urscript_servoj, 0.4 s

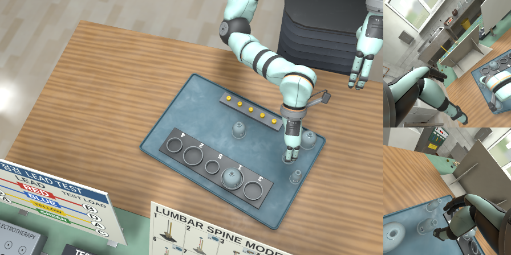R joints 50 17 -34 89 46 -101 73, 572 -55 98, 0 0 -100, 100 8 0, 45, tips 13 11 105, 20 69 106, 5 68 105. L joints 127 49 -86 100 116 -96 109, 495 25 415, 0 0 -100, -100 0 0, 81, tips 13 10 103, 18 -89 104, 3 -90 105. Torso joints 254. Camera 991 -109 1103, -37 -21 -90, -26 96 -11
servoj([0.8675, 0.3024, -0.5992, 1.5510, 0.8035, -1.7582, 1.2787]) # right
rq_move(114) # right
set_thumb([0.013, 0.011, 0.105]) # right
set_index([0.020, 0.069, 0.106]) # right
set_middle([0.005, 0.068, 0.105]) # right
servoj([2.2149, 0.8490, -1.4986, 1.7496, 2.0330, -1.6678, 1.9017]) # left
rq_move(0) # left
set_thumb([0.013, 0.010, 0.103]) # left
set_index([0.018, -0.089, 0.104]) # left
set_middle([0.003, -0.090, 0.105]) # left
set_torso([0.254])

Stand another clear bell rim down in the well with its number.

servoj([0.8644, 0.2943, -0.6037, 1.5540, 0.7993, -1.7643, 1.2870]) # right
rq_move(109) # right
set_thumb([0.012, 0.010, 0.104]) # right
set_middle([0.006, 0.069, 0.105]) # right
